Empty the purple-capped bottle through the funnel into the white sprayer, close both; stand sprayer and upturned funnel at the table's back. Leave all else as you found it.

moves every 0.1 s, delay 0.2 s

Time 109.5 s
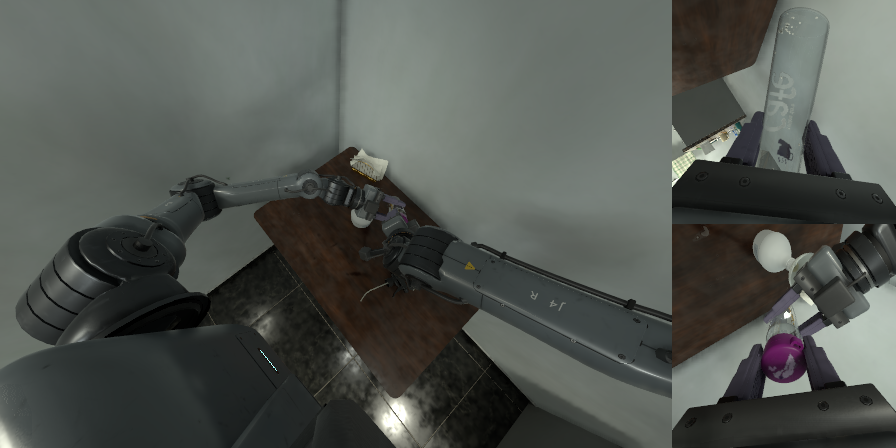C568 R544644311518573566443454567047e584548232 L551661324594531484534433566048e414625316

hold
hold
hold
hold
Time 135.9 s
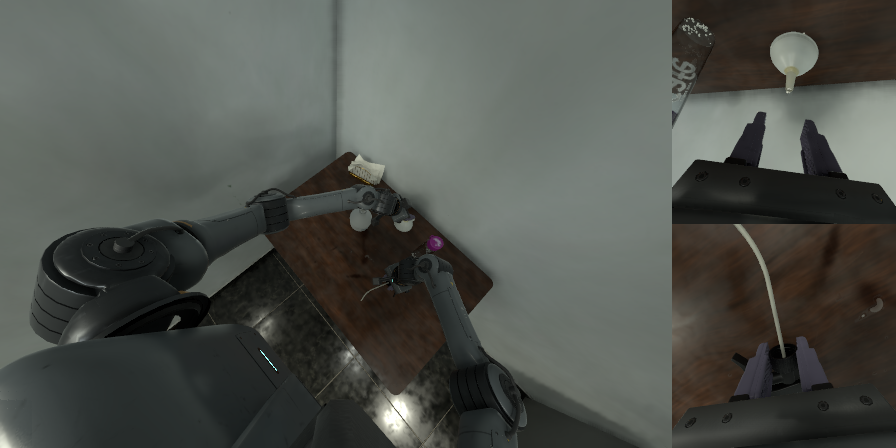C568 R550726278490599497464500593032e566624215 L572702343564574518473500596044e456630312

B501559456
B501560455
B500558457
B500552461
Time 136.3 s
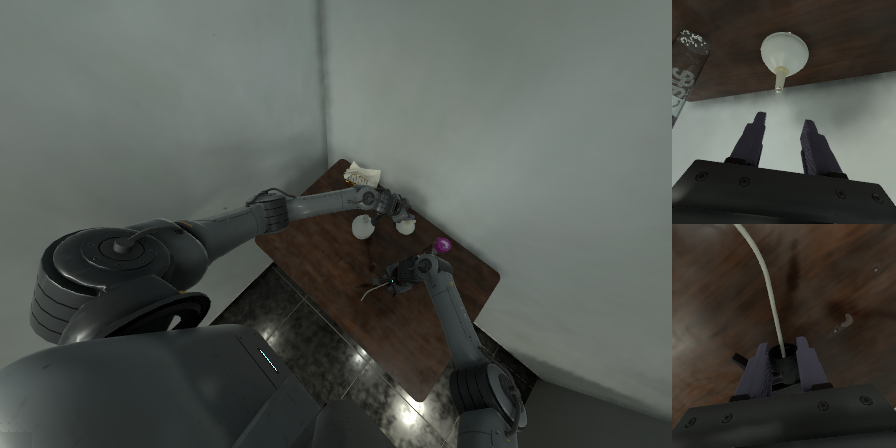C569 R550727279490599497466500594032e565625216 L574703344565574517475500597044e457630315

B500543467
B500531476
B500518486
hold
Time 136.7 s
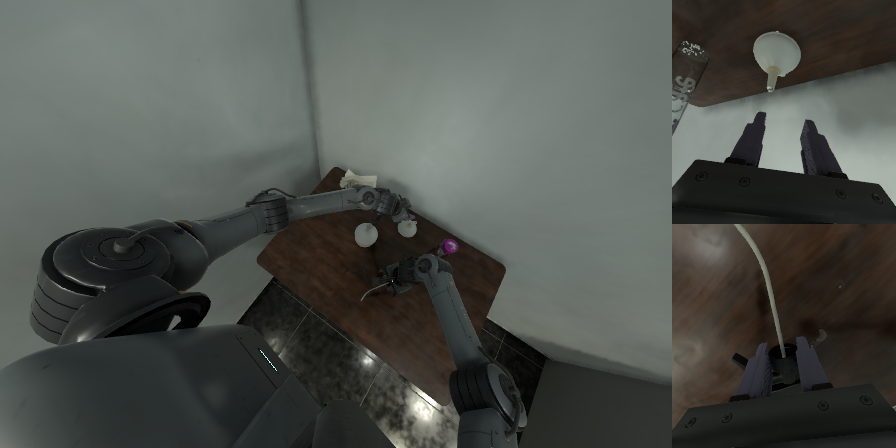C568 R549728276490599497464500593032e566625212 L571703341564574518473500596044e455631309

hold
hold
hold
hold
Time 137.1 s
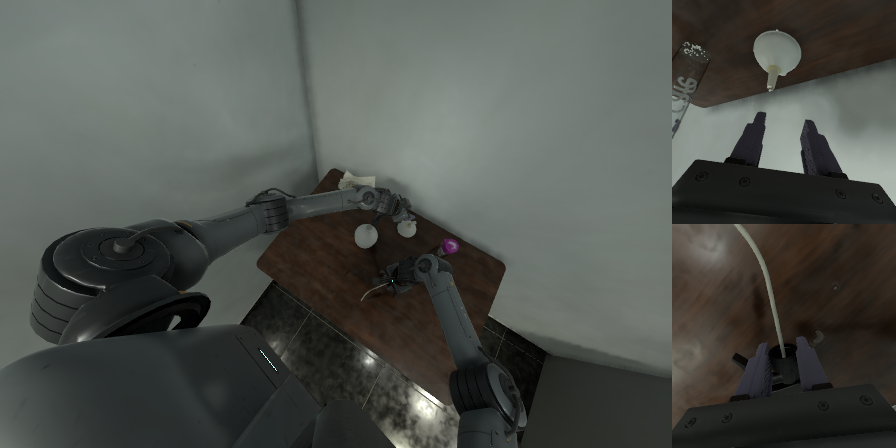C569 R549727276490599496463500593032e566624213 L571702341564574519472500596044e455630309

hold
hold
R502492510506495503500 L489492494499502504503
R503483522514490507500 L478483487498503508500
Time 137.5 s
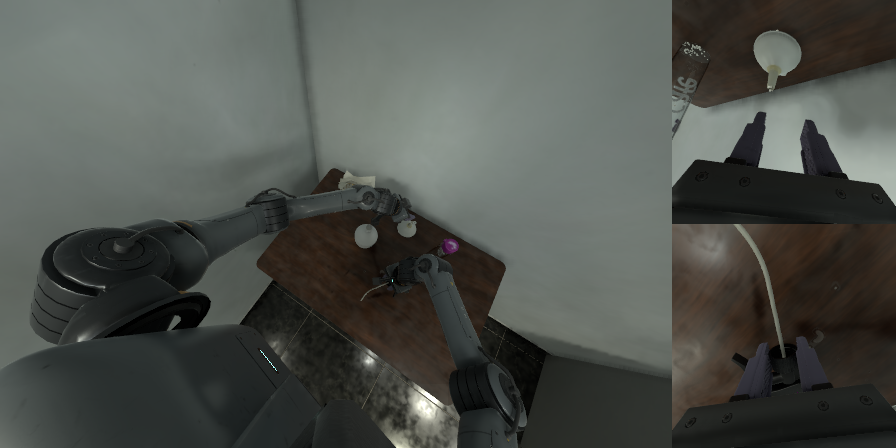C569 R549727276490599496463500593032e565624213 L571702341564574519472500596044e454630309

R505474531521486509500 L471478483498503510500
R506468535525483510500 L468476479499503511500
R506465535528483508500 L466475479501503511500
R504463535531484505500 L465475479503502511500
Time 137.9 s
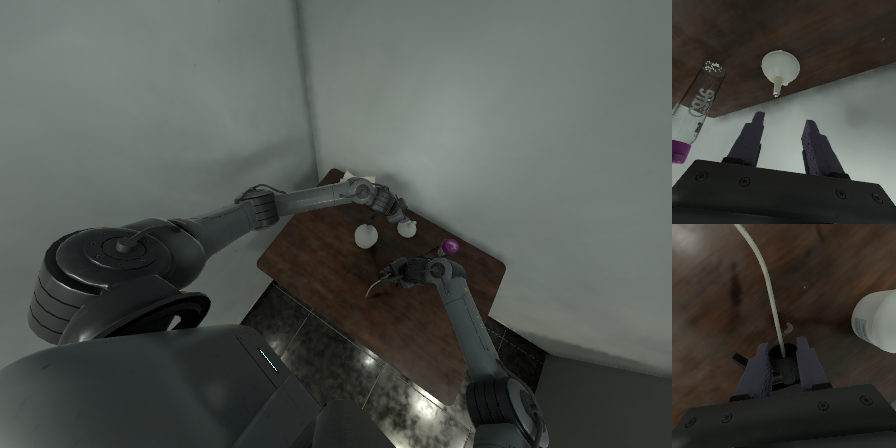C569 R551716288477595521447470579032e574622205 L559693334554583515476498597047e445630312

R501462533532486502500 L464476479505500510500
R499461532532488500500e511499477 L465478478508499509500e485501500
R497461531533489498500 L465479478511499507500
R495460530533491495500 L466480476514499506500
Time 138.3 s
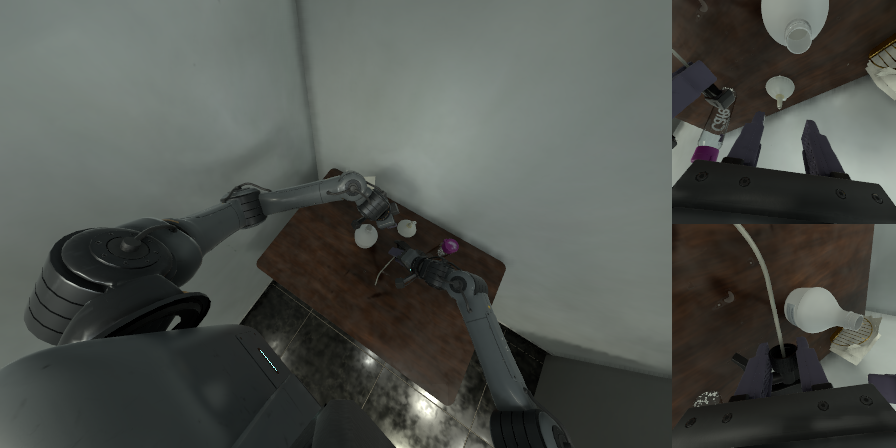C569 R552700303465576555435438544032e580621194 L543683325542588521478487597047e437630313

R491460528533493493500 L467482475517499504500
R487459528533495491500 L469482474519500502500
R483459527533498490500 L470485474518501500500
R479459525533500488500e485515498 L472489473514501498500e488481521
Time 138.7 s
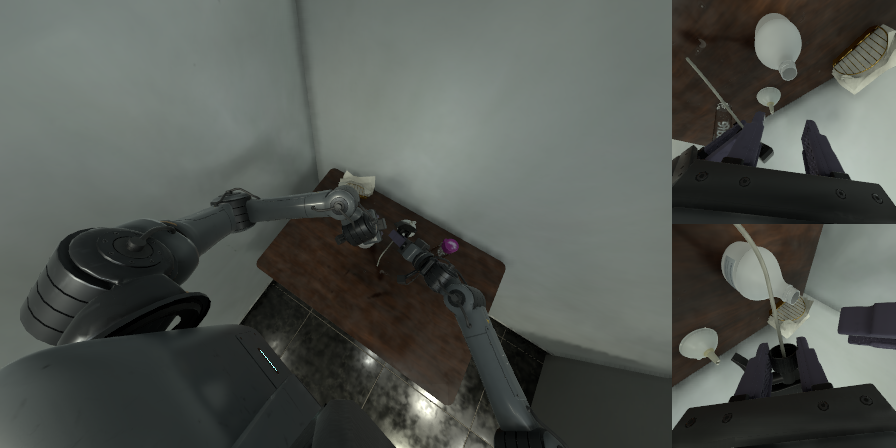C569 R548682316463545581424435503032e579624188 L529674315537582543478463590047e429633310

R477462523531502487500e482515503 L475494477508502496500e496473529
R477465521529504486500e478517508 L479498480503503495500e503466533
R482473517523505488500e479514509 L480501485499503496500e506465531
R487482511515505492500e484510508 L482503488497503497500e509467526
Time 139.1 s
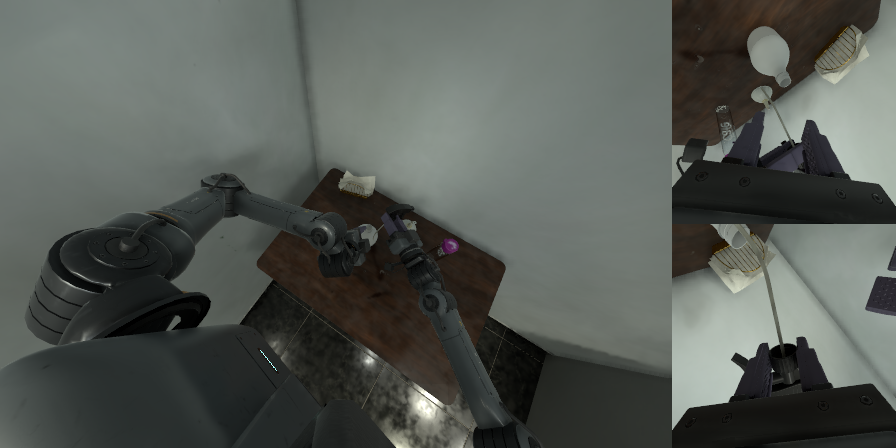C569 R539665326471510595413456478032e571631189 L518671304543573553478452585047e427621323

R494491505508503496500 L490503494497502499500
L497502499
hold
hold
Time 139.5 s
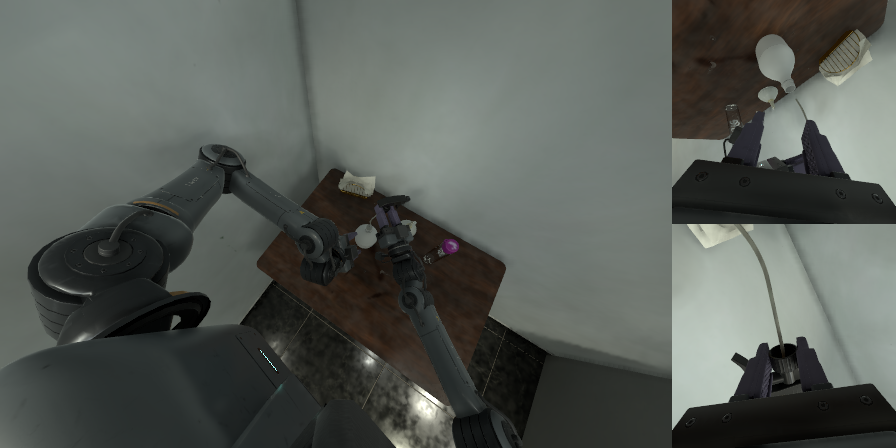C568 R535660329475498597409467476032e567633192 L513671301547573549479455587047e429612330

hold
hold
R500509500
R500518500
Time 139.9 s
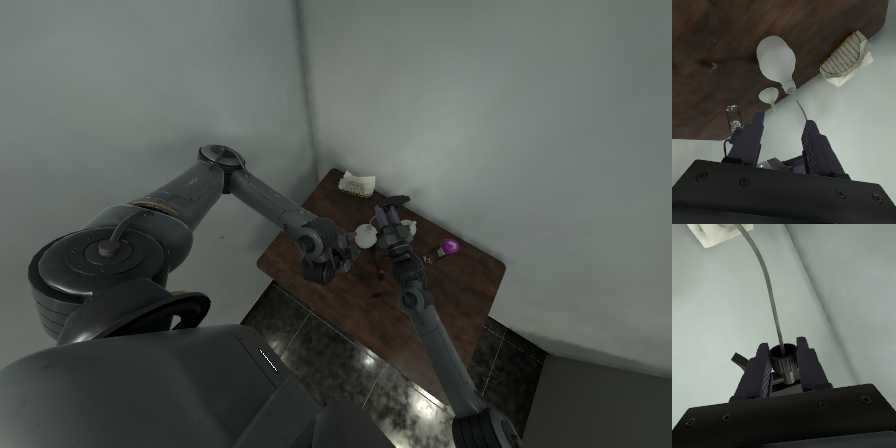C569 R535660329475498597409466476032e567633192 L513672301546574549479455587047e429612329

R500521500
R500521501500500499500
R500521501500500497500
R498521500501500495500
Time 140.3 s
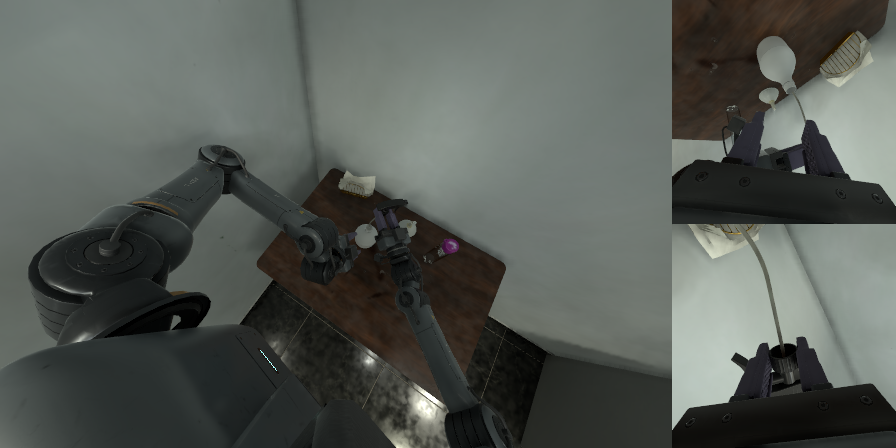C569 R535668329475498597409467476032e563635193 L513672301546574549479455587047e429612329

R495519498502501490500
R490517497503501486500
R488517497504500484500
R488518498503500485500
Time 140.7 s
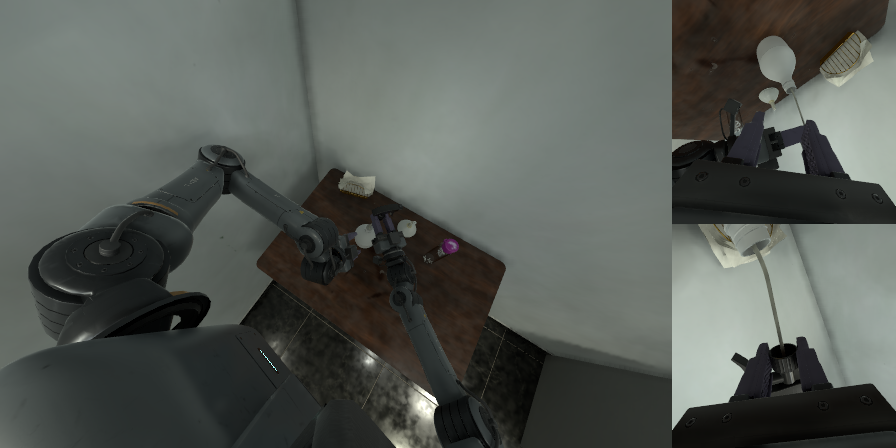C569 R533677328476499597405481476032e559637196 L513672301546574549479455587047e429612329

R491519500500500488500
R494520501497500491500
R497522503493500494500
R499523504489500496500
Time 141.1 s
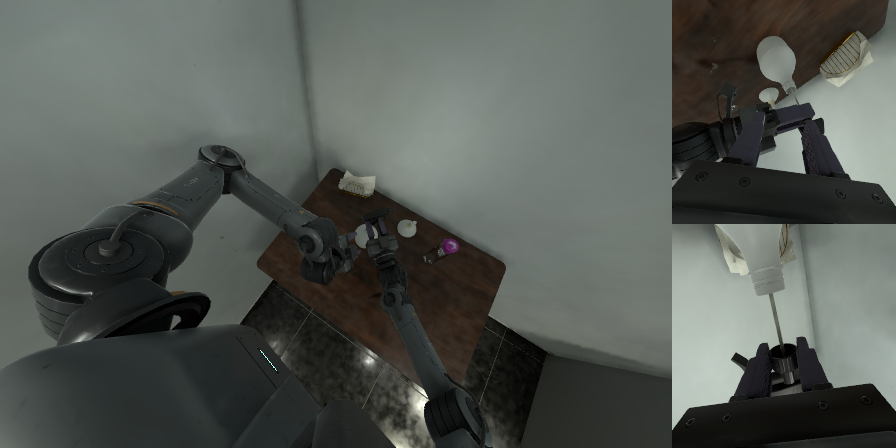C569 R529685328475503597403500475032e555638199 L513672301546574549479455587047e429612329

R500522503489500497500
R501519501492500498500
R500512499
hold
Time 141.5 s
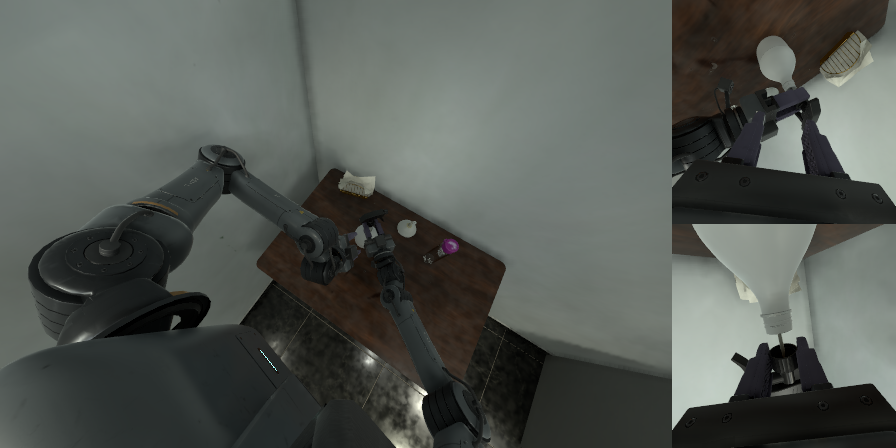C569 R529695329476517595403501475032e555637202 L513672301546574549479455587047e429612329

hold
hold
R500502500
R499504500
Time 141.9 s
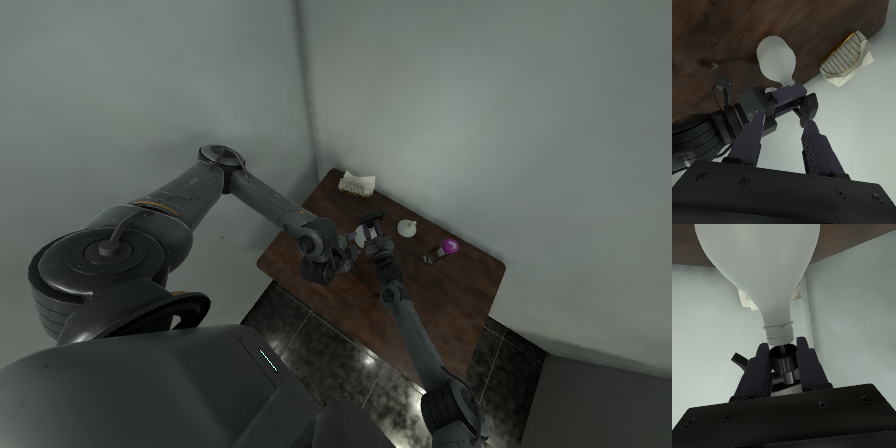C569 R529696329476518595403500475032e555637202 L513672301546574549479455587047e429612329

R499505500
R500504500
hold
R500501499499500500500
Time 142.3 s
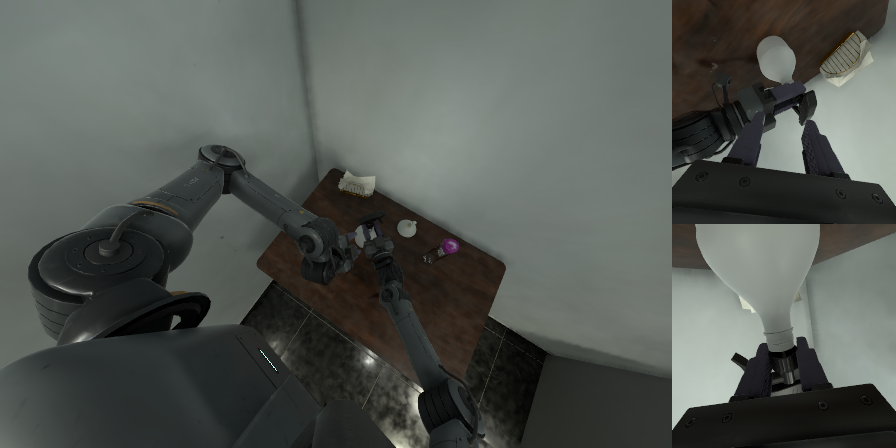C569 R528698329476518595403500475032e553637203 L513672301546574549479455587047e429612329

R500501498e504498500
R501501497
R501500496
R501500496
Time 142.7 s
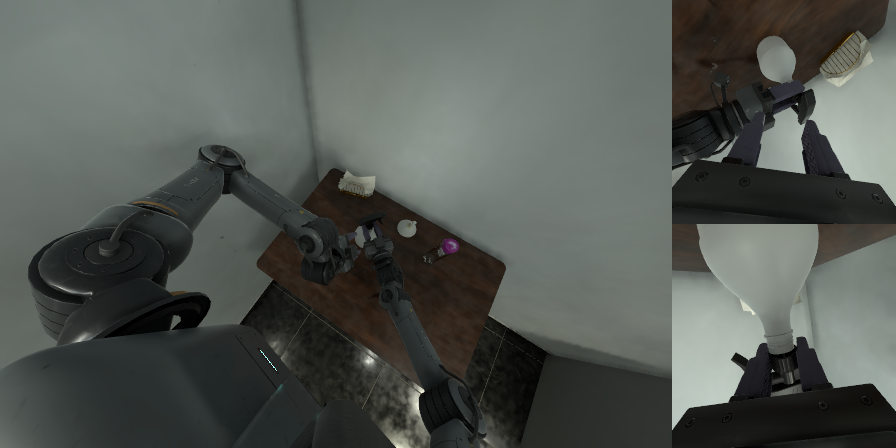C569 R529698328476519595403500475032e554637203 L513672301546574549479455587047e429612329

R501501497501500500500
R501501499502500500500
R500501499504500501500
R500501499507500502500
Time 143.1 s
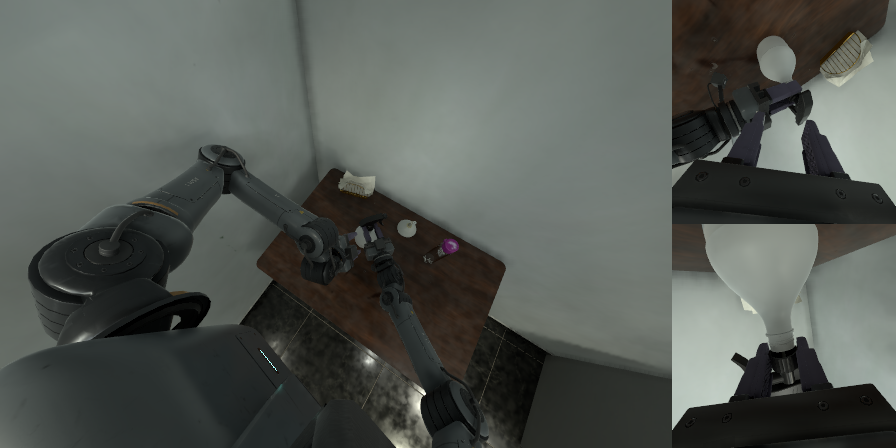C569 R529698327476517595403501475032e554637202 L513672301546574549479455587047e429612329

R500501499509501502500
R500501500509501502500
R500501500507500502500
R500502500504500501500
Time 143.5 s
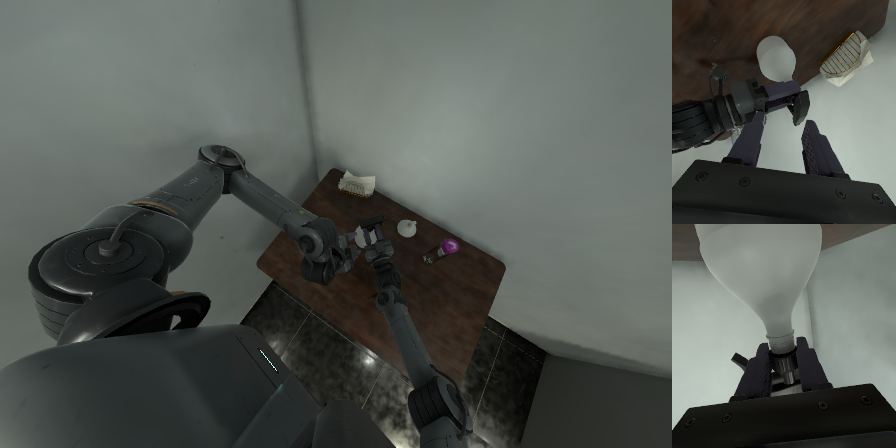C569 R529698327476504597403501476032e546640204 L513672301546574549479455587047e429612329

R500504500
R500506500500500500500
R500508500
R500510499
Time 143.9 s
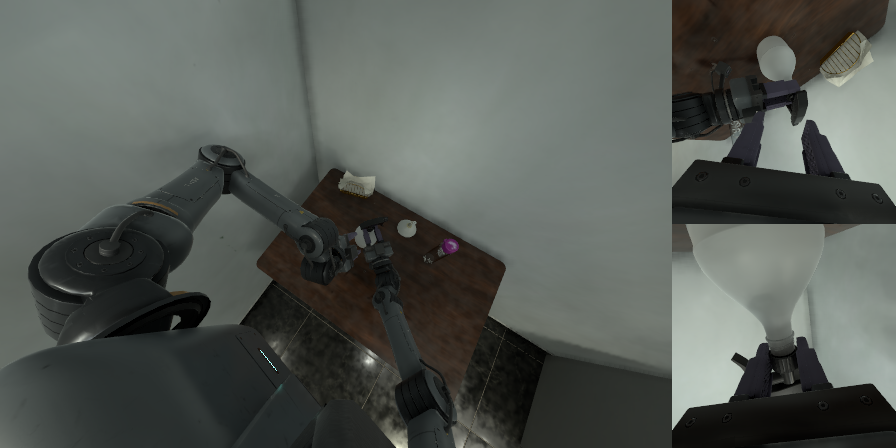C569 R529698327475498597403501475032e541640207 L513672301546574549479455587047e429612329

R500511498
hold
hold
R500507499
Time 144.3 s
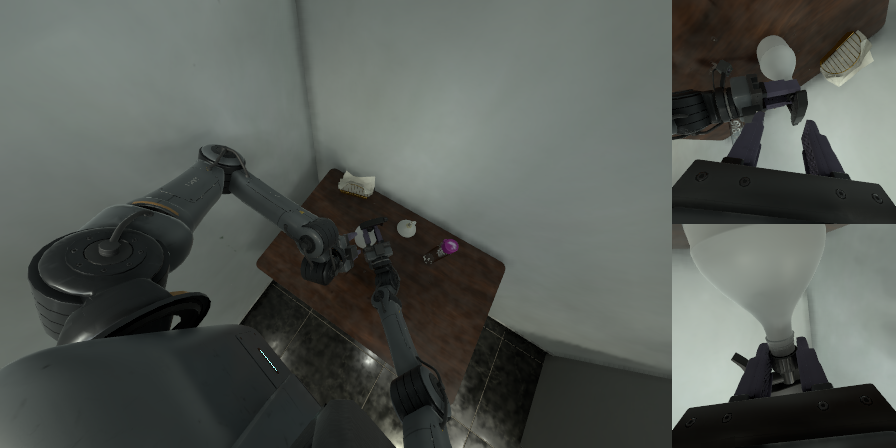C569 R529698327475496597403501475032e540640208 L513672301546574549479455587047e429612329

R500503499
R500499500
R499497501496500499500
R499496504492500498500
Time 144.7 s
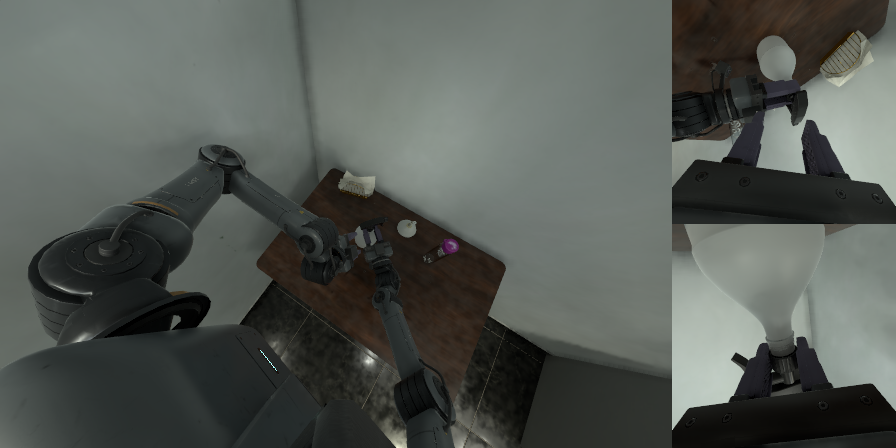C569 R529698327476499597403501476032e543640206 L513672301546574549479455587047e429612329

R500497505489500497500
R499500505489500497500
R499502504491500498500
R498503502495500499500
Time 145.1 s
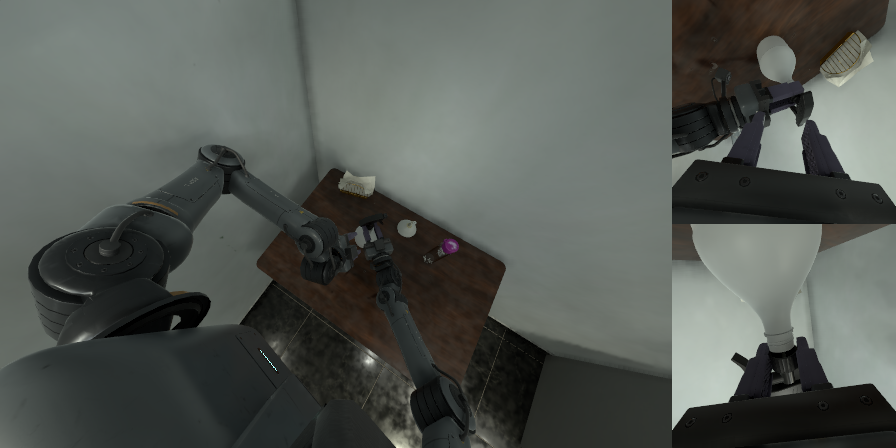C569 R529697329476514596403501476032e552638203 L513671301547574549479455587047e429612329

R500503500498500499500
hold
R501502499
R501501498
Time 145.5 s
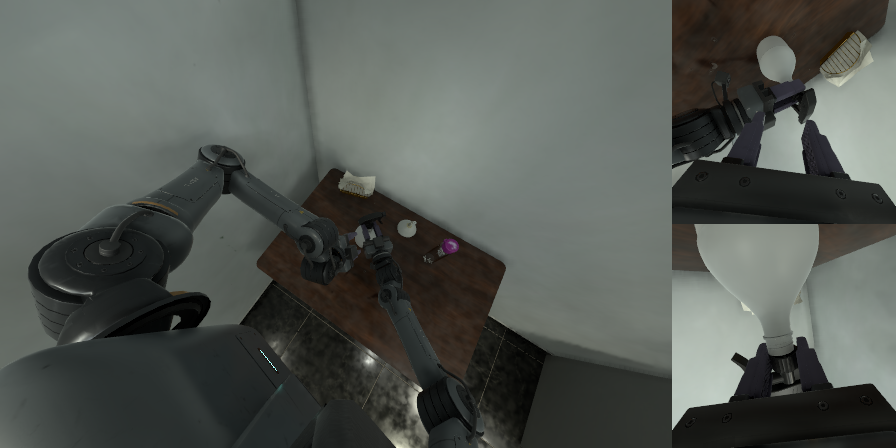C569 R528698329476519595403501476032e553637203 L513672301546574549479455587047e429612329

R501501497
R501501496
R501500497
R500500498
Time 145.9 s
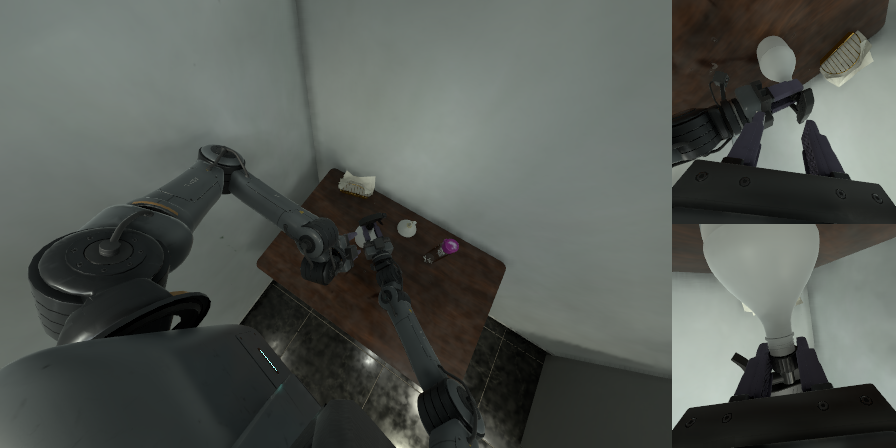C569 R529699328476519595403501476032e553637202 L513672301546574549479455587047e429612329

R500500499502500501500
R500500498505500501500
R500500499508500502500
R500501499509500502500
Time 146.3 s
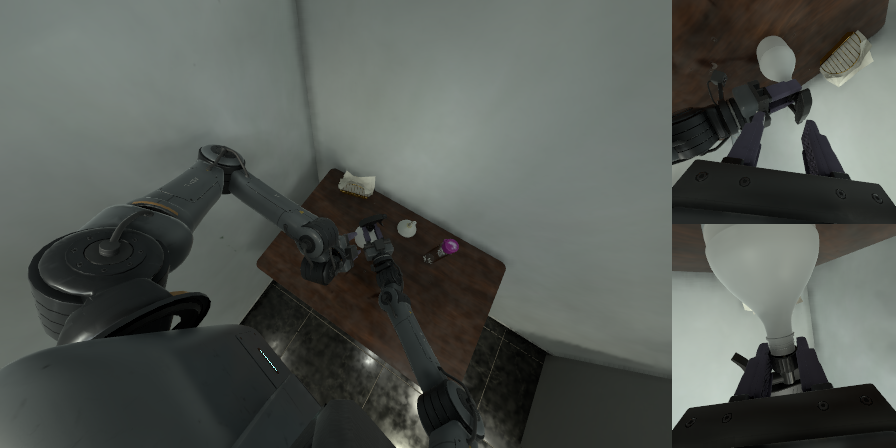C569 R529699327476515596403501476032e552638202 L513672301546574549479455587047e429612329

R500501499509500502500
R500502499508500502500
R500503499505500501500
R500503499
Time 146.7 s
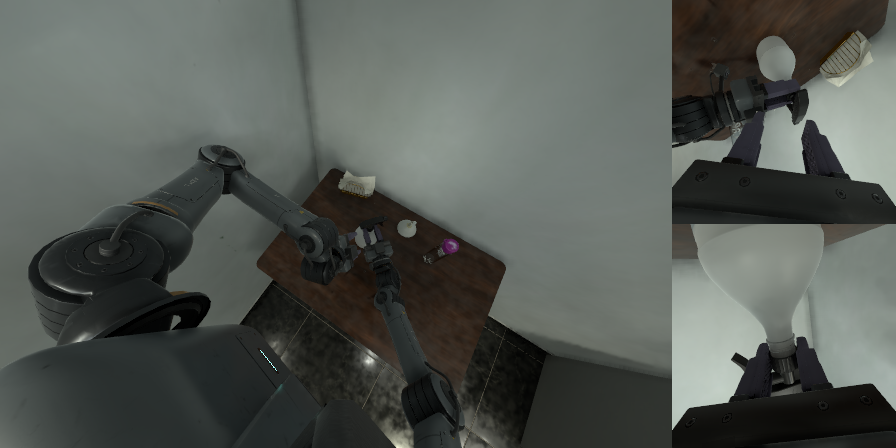C569 R529699327476502597403501476032e543640206 L513672301546574549479455587047e429612329

R500504499
R500505499
R500505500
hold
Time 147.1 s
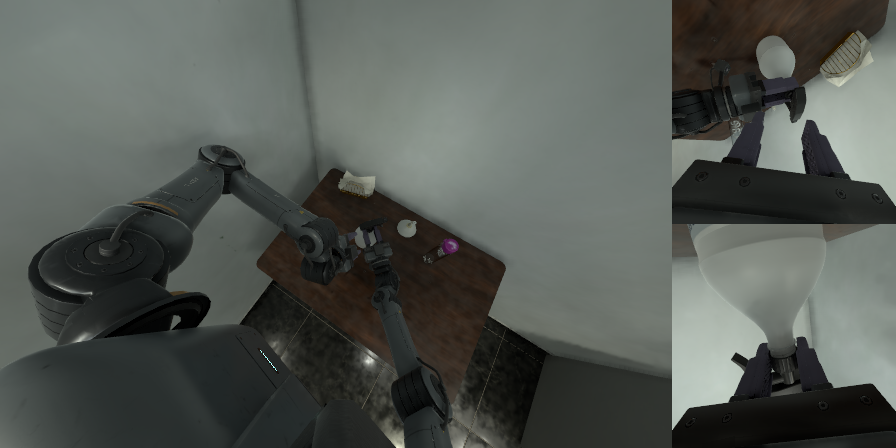C569 R529701327476500597403501476032e540640208 L513672301546574549479455587047e429612329

R500502499500500500500
hold
hold
R499502499500500500518 L508503507496501502500
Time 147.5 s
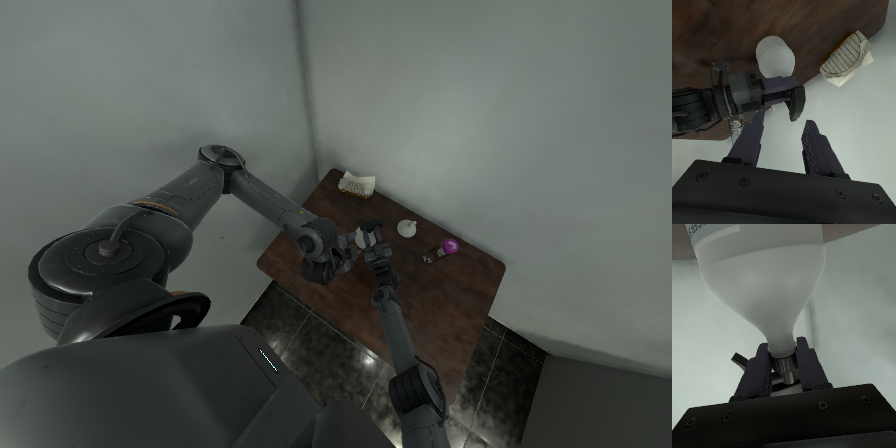C569 R529701327476500597403501476032e539640209 L513672301546574549479455587047e429612329

L517507515492503505500e508486509
L521508521489503506500e511484510
Re498499503 L521508522487502508500e511488507
L519508523485501510500e514491505
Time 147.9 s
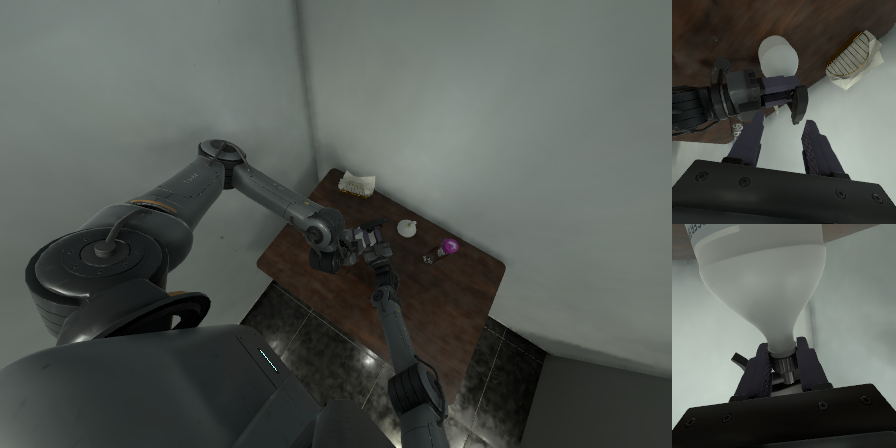C569 R529701327476500597403500476032e539640209 L519674307543581540485463592047e432608332

R500500501 L518505524485499511500
R501509501495501499500 L515503522485497512500e527488504
R501519500490502498540 L512502519485496513500e533480506
R502519499491502498540 L509504516485494515500e537476505
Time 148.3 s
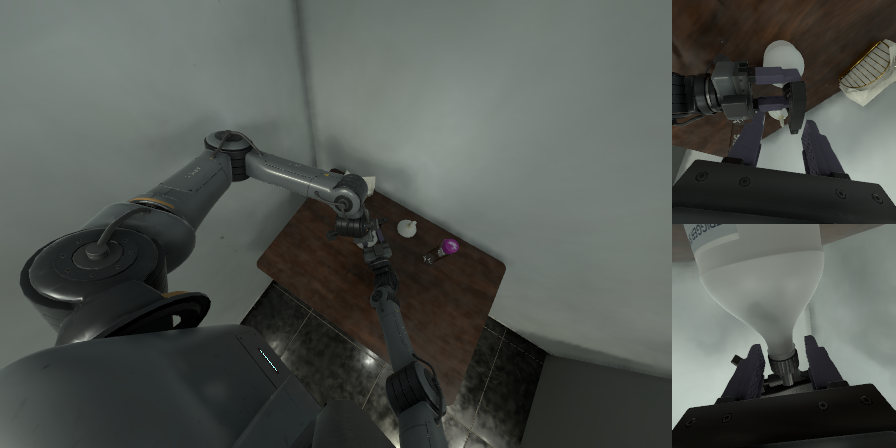C569 R529703327476503597403500476050e538639210 L527677317529594521488482598047e441603334

R501514500493501498530 L505506513487492515500e539478501
R500512500494501499500 L502512509490492514500e535484497
R500512499495501499500 L500518506492494512500e530491494
R499512500495502499500 L499522503496497507500e520495495
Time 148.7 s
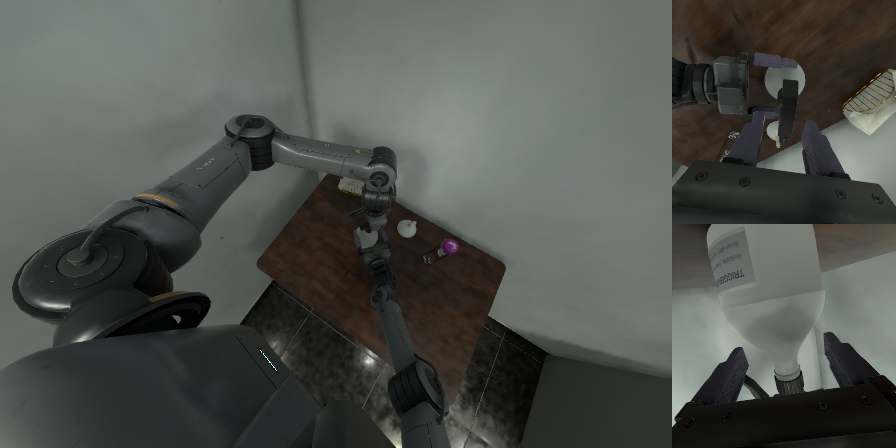C568 R529711326479515597402500479094e539639210 L530680323506600504480498598047e457594334

R500512500495502499500 L500524501499499502500e511498497
R500512499496502499500 L500524500e506501497
R501511499496503499480 L501520500500500499463e504503497
R500506500 L500511500
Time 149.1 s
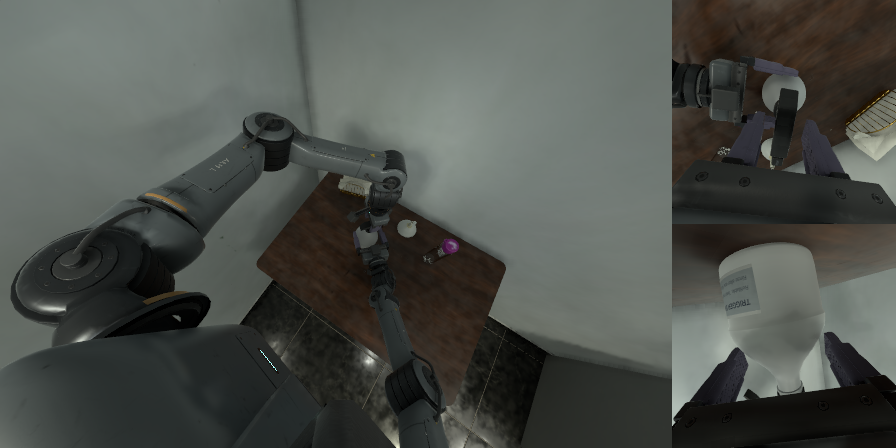C569 R529716326482522596402500481094e536639212 L530690324500600500477500597047e463593332

L499504500
hold
L500500500
hold
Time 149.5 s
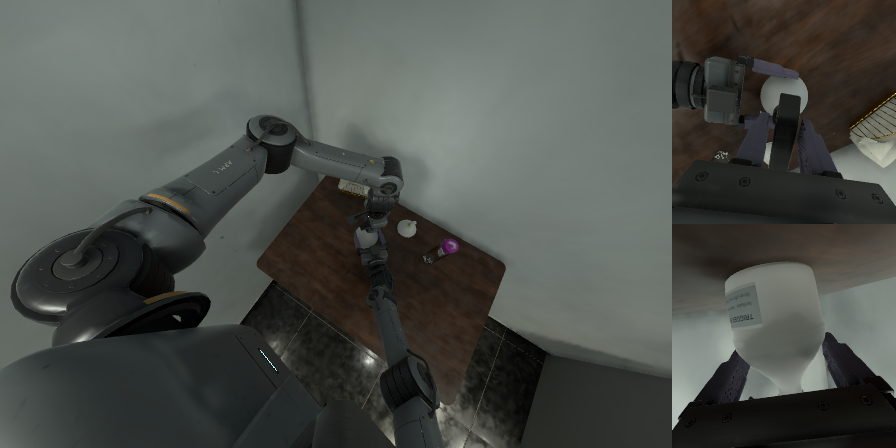C569 R529717326484524596401500483084e535639212 L530693324500600500477500597026e463594332

hold
hold
hold
hold
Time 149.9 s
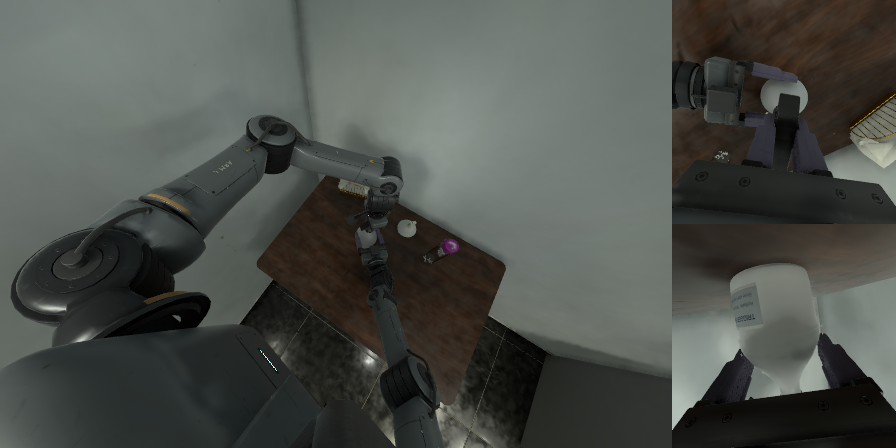C569 R529717326484524596401500483077e535639212 L530693324500600500477500597024e463594332

R500499501 L501499500
hold
R500499501
hold
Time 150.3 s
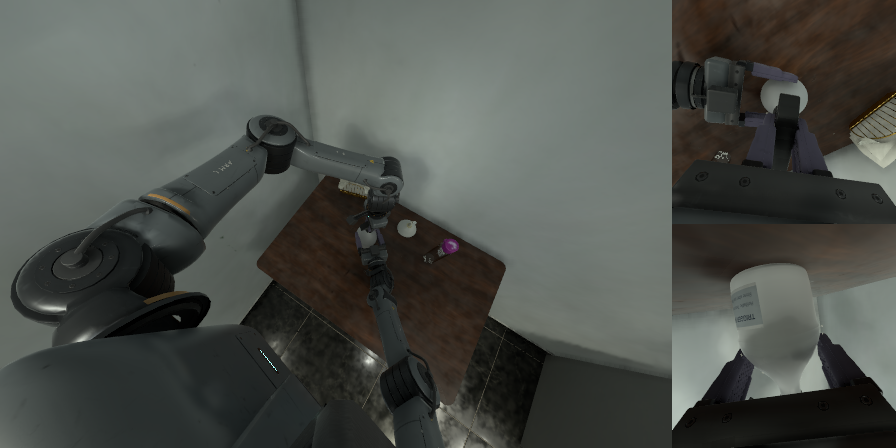C569 R529717326484524596401500483077e535639212 L530693324500600500477500597024e463594332

hold
L501499500500512500500
L501500500500526500500
L500500500500539500500
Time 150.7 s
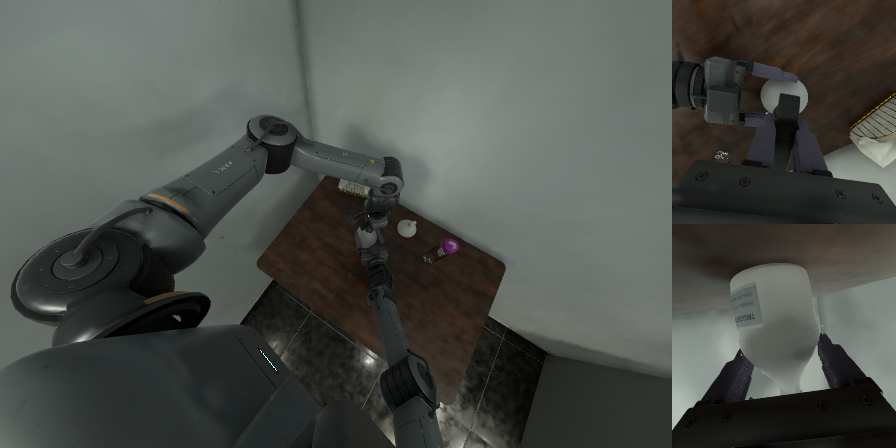C569 R529717326484524596401500483077e535639212 L530693324500600500484500599024e464594332

L500500500499547500500
L500500500499550500500e506486502
L501500499499552500500
L501500499500552500500
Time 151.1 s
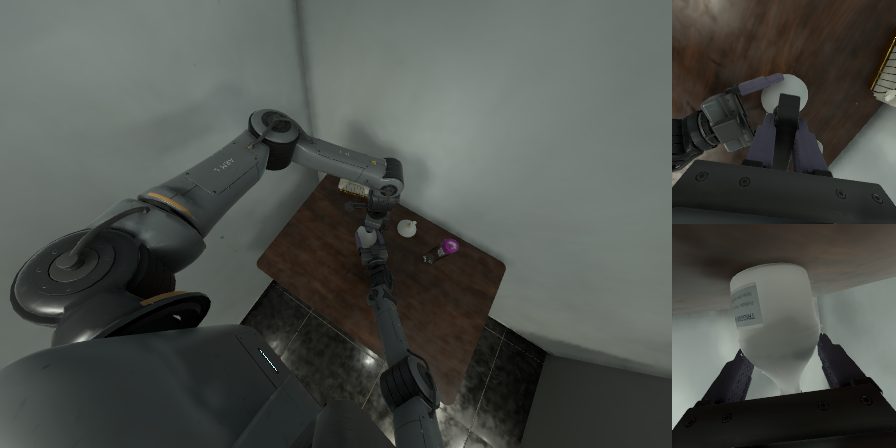C569 R529717326484524596401500483077e535639212 L530693324500600500548500588024e466589333

L500500499499551500500
L500500499499552500500
L500500499499552500500e507486500
L500500499499552500500
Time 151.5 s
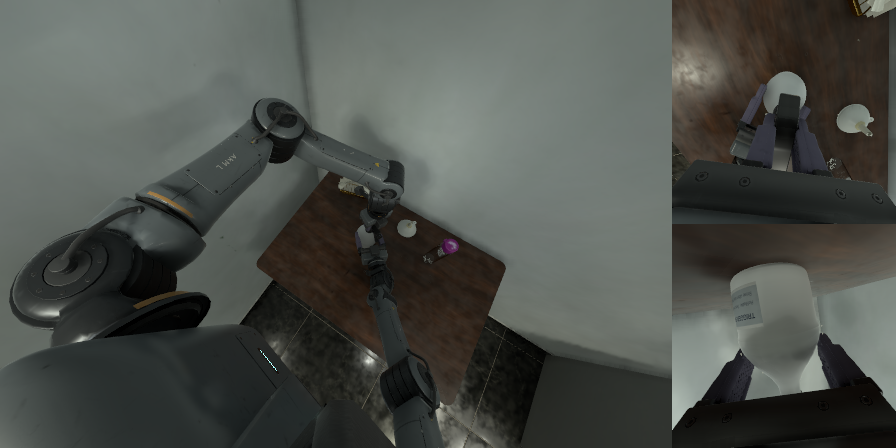C569 R529717326484524596401500483077e535639212 L530693324500600501596500528024e469584333

L500500500499551500500
L500500500499551499500e508484499
L500500499499552499500
L500500499500552499500e505490499
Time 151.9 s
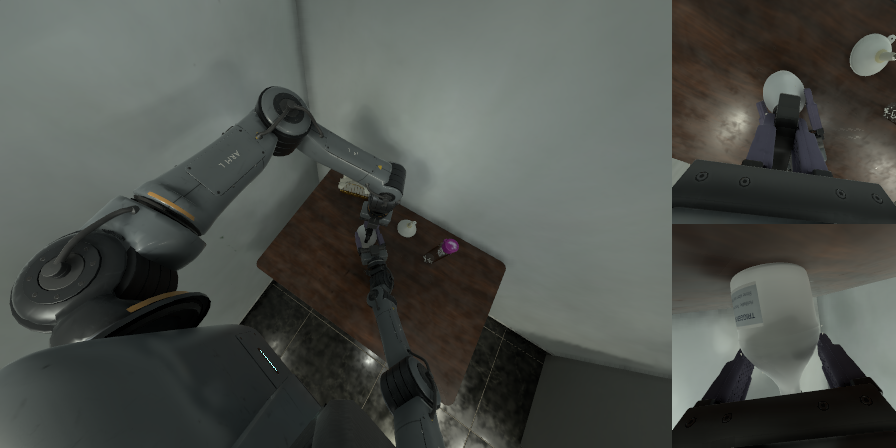C569 R529717326484524596401501483077e535639212 L530693324499600500588501452024e473578332

L500500499499552499500e502497500
L500500500499551500500e500500500
Re501500500 L500500500499551500500e498501501
L500500499499552500500e498500501
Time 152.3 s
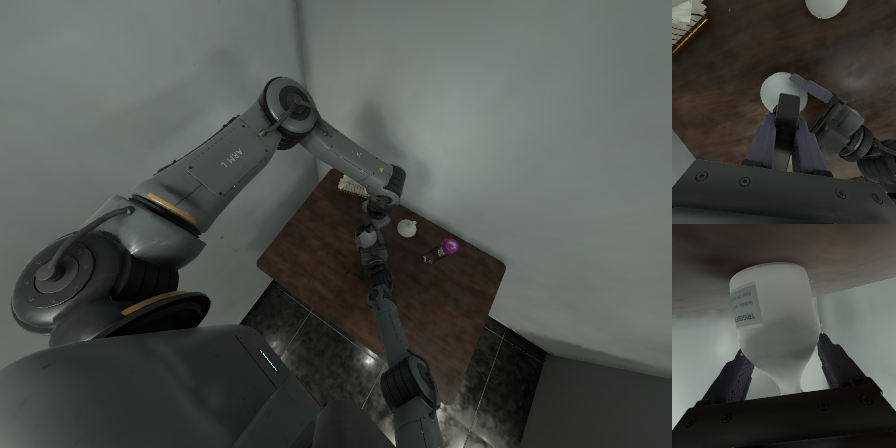C569 R529717326484524596401501483077e535638213 L530693324499600501528501404024e475575331

L500500499499552500500e497500501
L500500499498550500500e497502501
L500500500498547500500
L500500499499538500500e498501501
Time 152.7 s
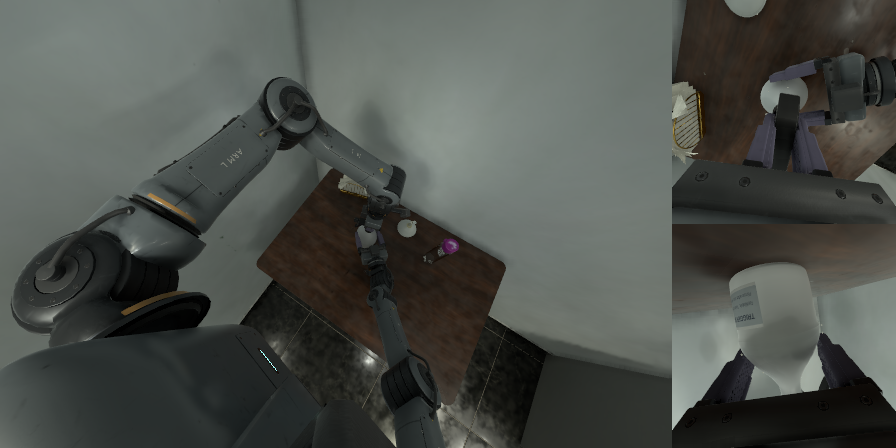C569 R529717326484524596401500483077e535638212 L530693324500600501453501412024e474575331

L500500499499527500500
L500500499499515500500
hold
hold
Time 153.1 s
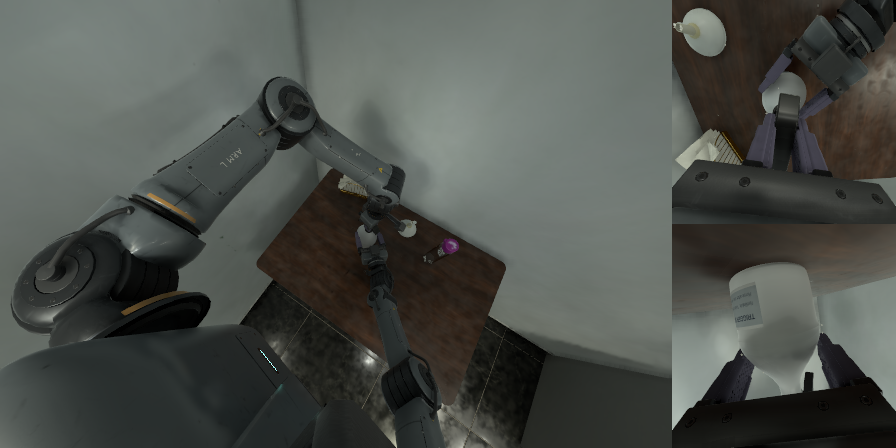C569 R529717326484524596401500483077e535639212 L530693324500600501421501439024e474575332

L499500500499500500524
hold
hold
hold
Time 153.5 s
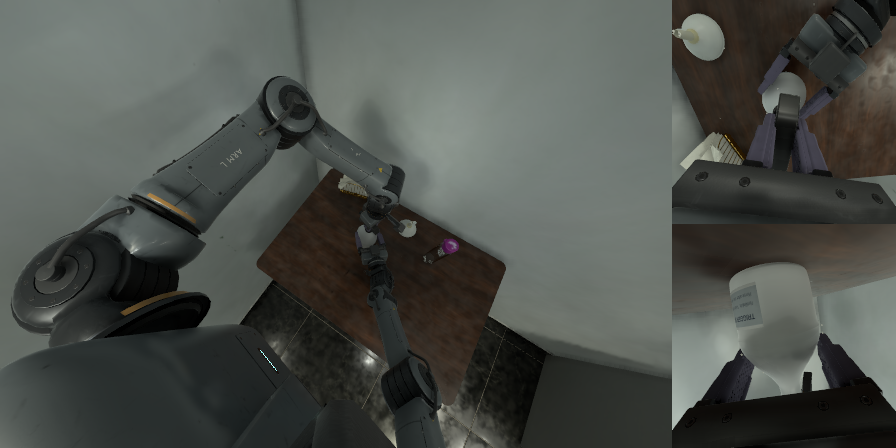C569 R529717326484524596401500483077e535639212 L530693324501600501420501440024e474575332

L500500500
hold
L500498500
L500491500
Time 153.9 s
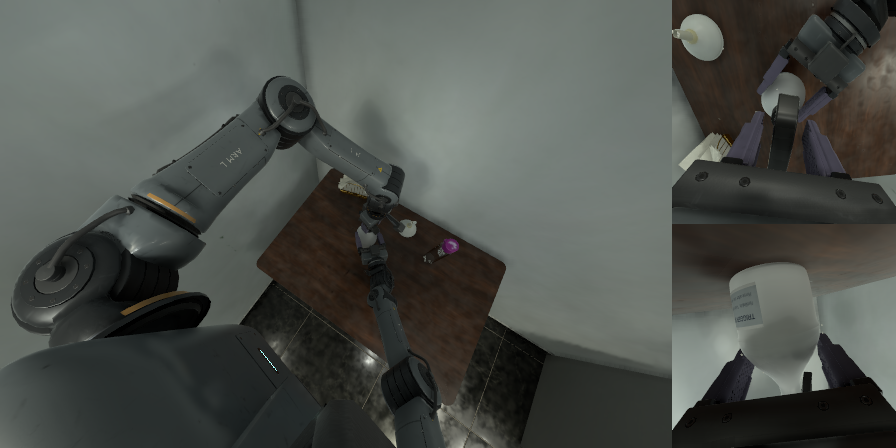C569 R529717326484524596401500483077e535639212 L530693324500600500420500440048e474575332

L500484501500499500500
L501483501500496500500
L501485500500491500500
L500489500500479500500
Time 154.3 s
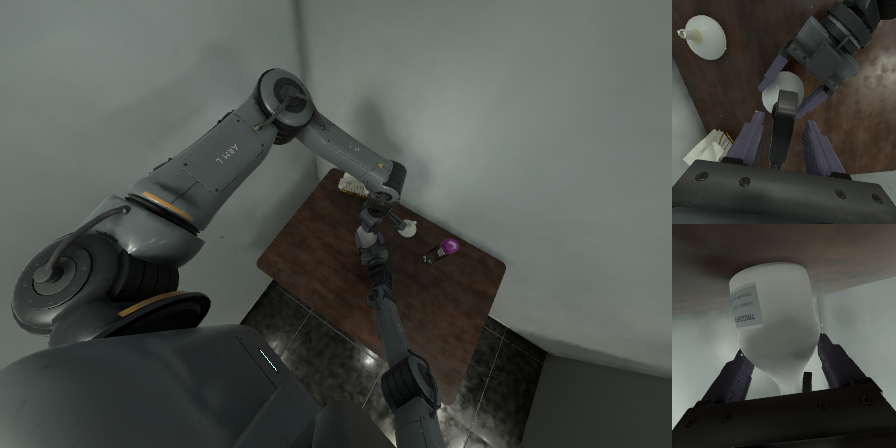C569 R529717326484524596401500483077e535639212 L530688324500600500422500438048e473571333

L500492501500467500500
L500495500500458501500
L500498500500454500500
L500500500500451500500
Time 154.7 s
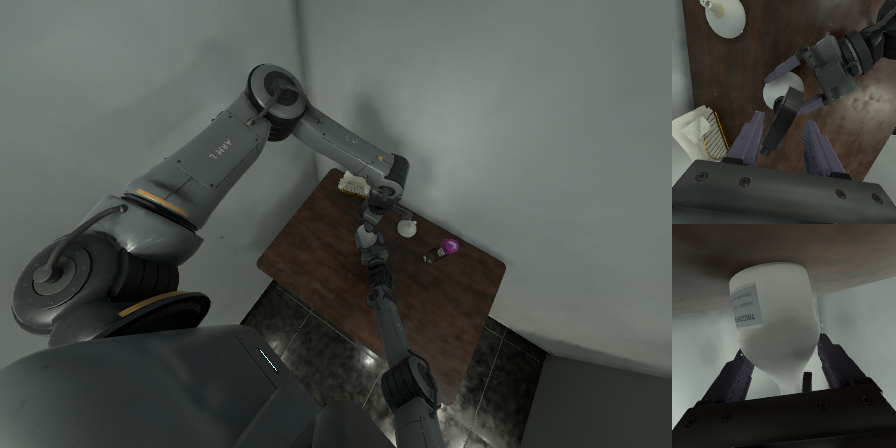C569 R529717326484524596401500483077e535639212 L530684324500600500458500409048e470573334

L499500500500450500500
L501499500500450500500
L500500501500451500500
L500500500500451500500
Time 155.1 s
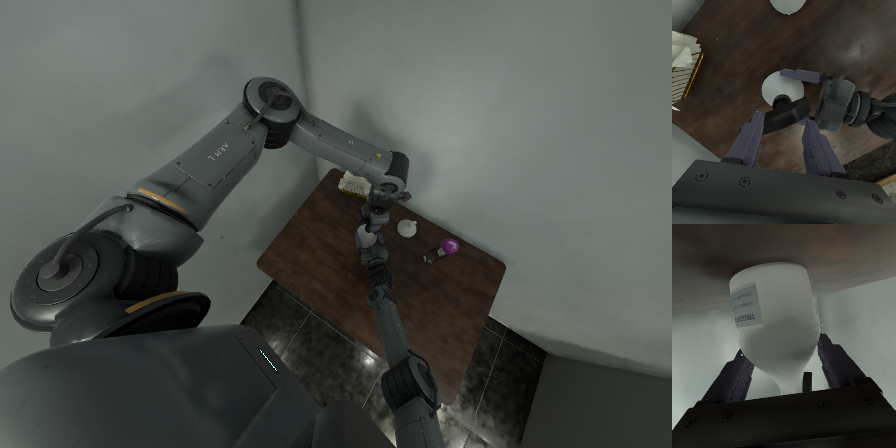C569 R529717326484524596401500483077e535639212 L530684324500600500531500405048e467579335

L500500500500450500500
L500500500500450500500
L500501500500451500500
L500501500500451501500e499508498
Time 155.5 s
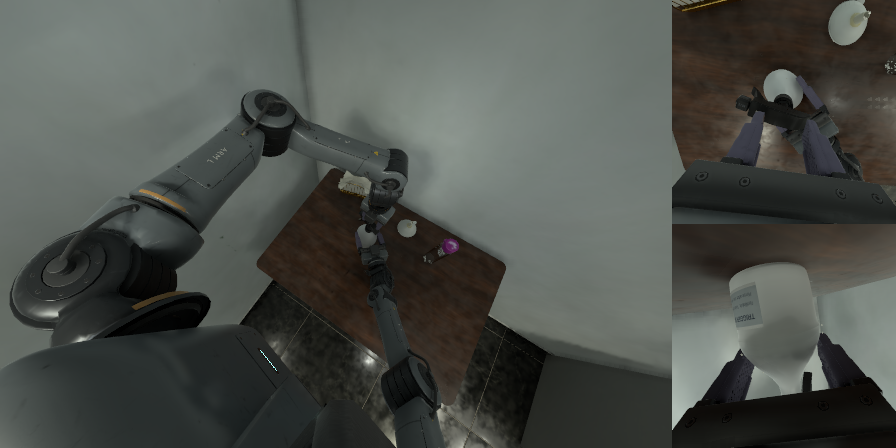C569 R529717326484524596401500483077e535639212 L530684324500600500588500452048e464584335

L500501500500451501500
L501501500501454500500
L500503500500458500500e499501500
L500506500500465500500
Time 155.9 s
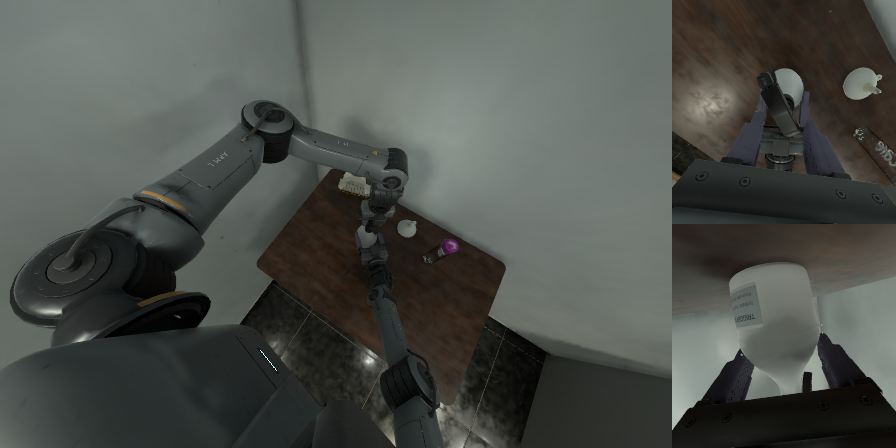C569 R529717326484524596401500483077e535639213 L530685324500600500597500522048e463589334

L501509501500474500500
L500512499500485500500
L500513500500494500500
L500514500500498500500
